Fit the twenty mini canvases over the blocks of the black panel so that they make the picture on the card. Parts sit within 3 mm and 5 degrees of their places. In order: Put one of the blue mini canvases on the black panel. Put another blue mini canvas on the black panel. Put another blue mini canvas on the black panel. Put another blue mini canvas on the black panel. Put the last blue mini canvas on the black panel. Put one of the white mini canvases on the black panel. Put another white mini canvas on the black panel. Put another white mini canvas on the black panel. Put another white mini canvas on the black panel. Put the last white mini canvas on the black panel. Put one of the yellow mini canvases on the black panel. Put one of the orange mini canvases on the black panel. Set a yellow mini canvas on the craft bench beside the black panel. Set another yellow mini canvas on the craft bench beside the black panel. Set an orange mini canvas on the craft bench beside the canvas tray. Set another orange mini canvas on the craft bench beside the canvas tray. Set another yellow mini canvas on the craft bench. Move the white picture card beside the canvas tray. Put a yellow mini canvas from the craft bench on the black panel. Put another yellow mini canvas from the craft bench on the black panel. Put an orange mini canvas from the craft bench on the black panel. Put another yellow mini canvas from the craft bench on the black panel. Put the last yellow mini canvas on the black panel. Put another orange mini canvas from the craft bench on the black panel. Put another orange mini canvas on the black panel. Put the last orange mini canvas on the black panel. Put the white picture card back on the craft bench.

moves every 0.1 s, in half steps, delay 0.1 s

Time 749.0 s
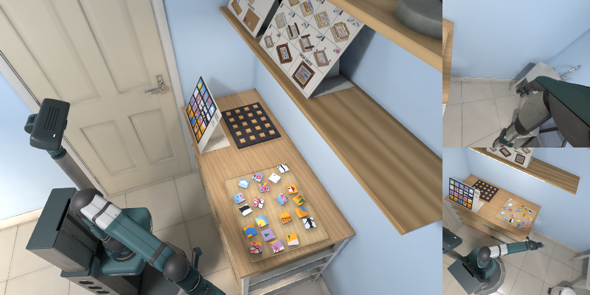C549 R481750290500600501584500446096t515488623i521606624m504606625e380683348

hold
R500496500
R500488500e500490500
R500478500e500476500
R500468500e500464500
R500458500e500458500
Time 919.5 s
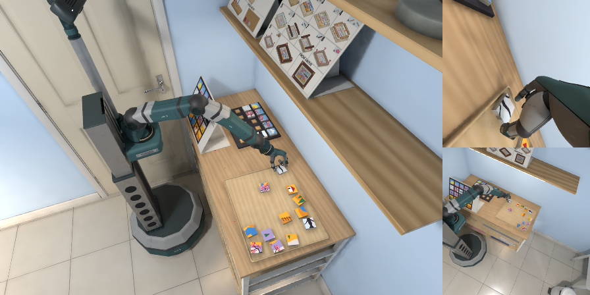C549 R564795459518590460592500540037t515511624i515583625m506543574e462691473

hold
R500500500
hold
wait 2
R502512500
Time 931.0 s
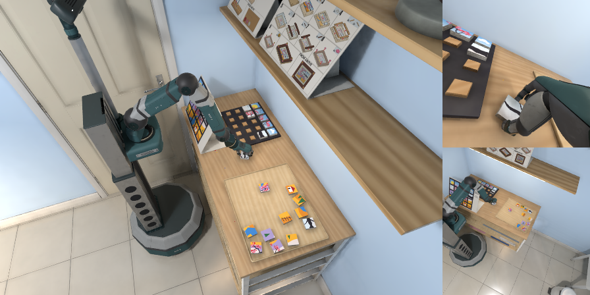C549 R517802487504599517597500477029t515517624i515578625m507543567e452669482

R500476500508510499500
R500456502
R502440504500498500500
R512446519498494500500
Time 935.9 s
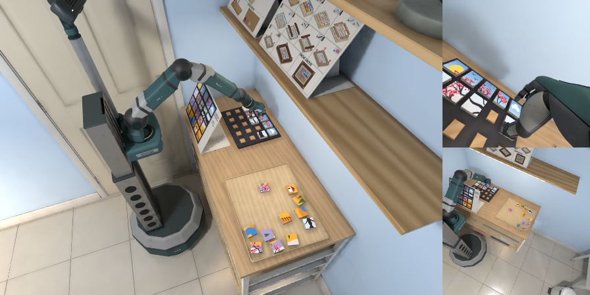C549 R537769534500600506598499522037t515511624i515582625m507544574e446664503

R476432361496518502500
R476460359496518502500
R476484357496520502500
R475496355496520502500
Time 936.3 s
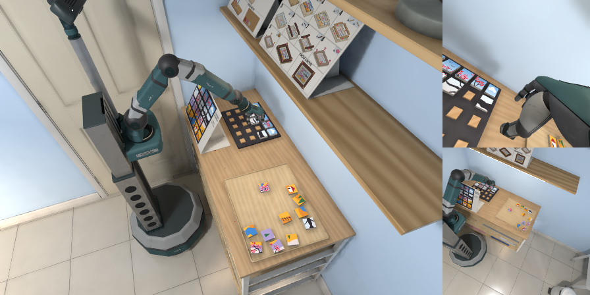C549 R532757507500600503600499509037t515511624i515582625m507544574e436651491

R474500357496520502500
R477500367496520502500
R480502383496518500500
R486502418496512500500
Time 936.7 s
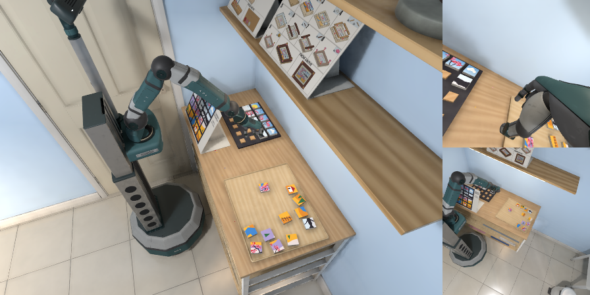C549 R527756480500600501600500495037t515511624i515582625m507544574e431647481

R493502453498506500500
R498500480
hold
hold
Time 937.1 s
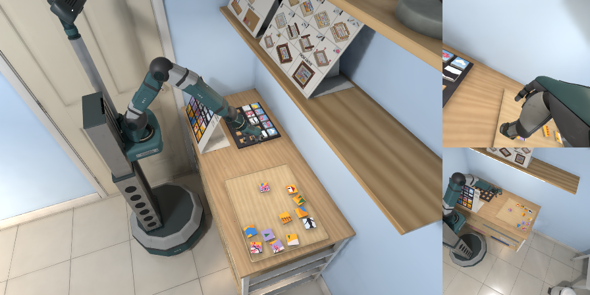C549 R526757472500600500600500490037t515511624i515582625m507544574e430646477

hold
hold
B500500497
B499500491
B499500483
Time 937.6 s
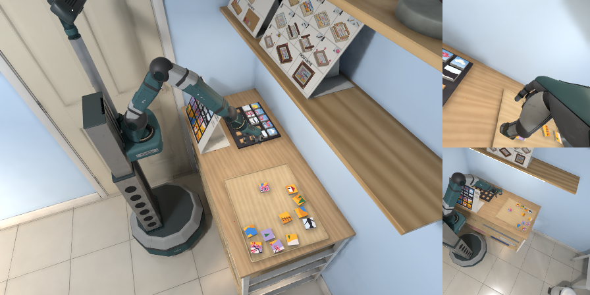C549 R526757471500600500600500490037t515511624i515582625m507544574e430646477

B499500476
R500500498 B499500469
B498500463
B498500457
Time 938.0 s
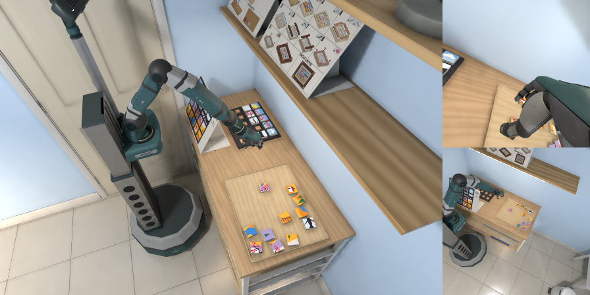C549 R525757461500600500599500484037t515511624i515582625m507544574e430646473

R498500498 B497500451
B497500445
B497500439
B497500434
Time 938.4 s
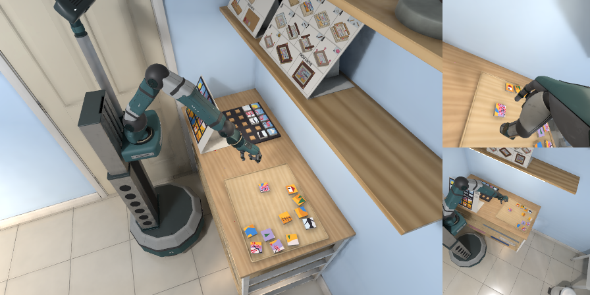C549 R520757439500600500596500471037t515511624i515582625m507544574e428646464

B496500429
R500500498500500500500 B495500425
B495500422
B496500419
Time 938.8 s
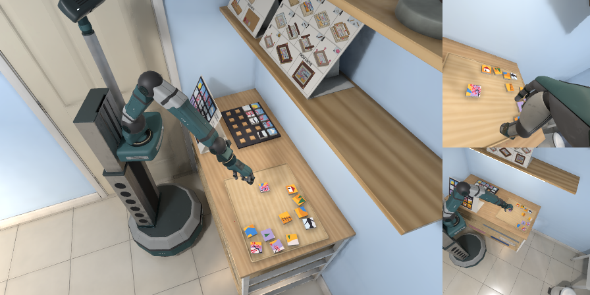C549 R508757409500600500588500452037t515511624i515582625m507544574e422646452

B496500416
B496500413
B495500411
B495500410
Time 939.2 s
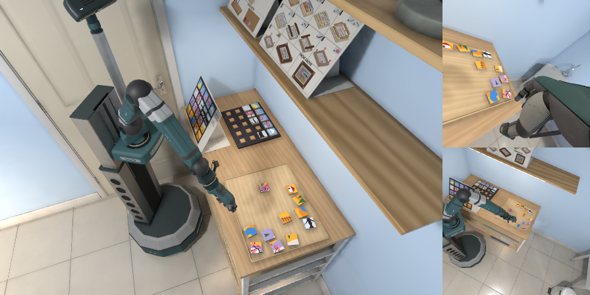C549 R487757377500600500574500433037t515511624i515582625m507544574e413647439

B495500410
B495500409
R499500499 B495500409
B495500411
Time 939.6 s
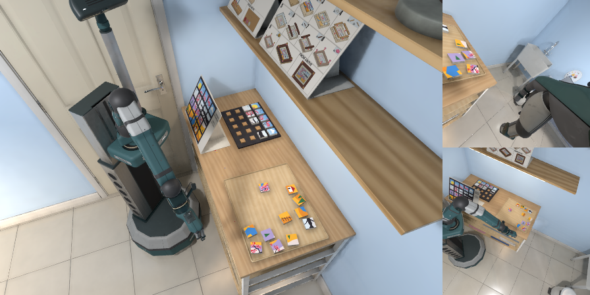C549 R456757350500600500555500416037t515511624i515582625m507544574e400647428

B495500412
B495500414
B495500417
B496500421
